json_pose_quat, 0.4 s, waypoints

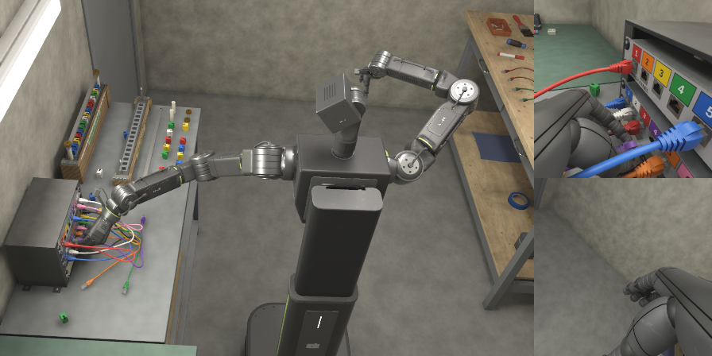R 545 -159 353, 0 0 -100, 100 0 0, 81, tips 13 -10 103, 18 89 104, 3 90 105, -11 90 102, -24 88 86. L -20 800 105, 7 69 -72, 100 -7 2, 3, tips 12 -28 104, 13 -49 106, 5 -38 52, -9 -36 47, -18 -35 43. Base. Camera -1159 343 1588, 70 -7 -71, -2 -100 8
{"right": {"position": [0.545, -0.159, 0.353], "rotation": [0.000, -0.708, -0.707, 0.001], "gripper": 0.081, "thumb": [0.013, -0.010, 0.103], "index": [0.018, 0.089, 0.104], "middle": [0.003, 0.090, 0.105], "ring": [-0.011, 0.090, 0.102], "little": [-0.024, 0.088, 0.086]}, "left": {"position": [-0.020, 0.800, 0.105], "rotation": [0.248, -0.676, -0.634, -0.282], "gripper": 0.003, "thumb": [0.012, -0.028, 0.104], "index": [0.013, -0.049, 0.106], "middle": [0.005, -0.038, 0.052], "ring": [-0.009, -0.036, 0.047], "little": [-0.018, -0.035, 0.043]}, "base": [0.000, 0.000, 0.000]}

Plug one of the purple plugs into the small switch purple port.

{"right": {"position": [0.545, -0.160, 0.353], "rotation": [0.000, -0.708, -0.707, 0.002]}, "left": {"position": [-0.020, 0.809, 0.106], "gripper": 0.000, "thumb": [0.013, -0.039, 0.100], "index": [0.016, -0.036, 0.101], "little": [-0.018, -0.035, 0.042]}}
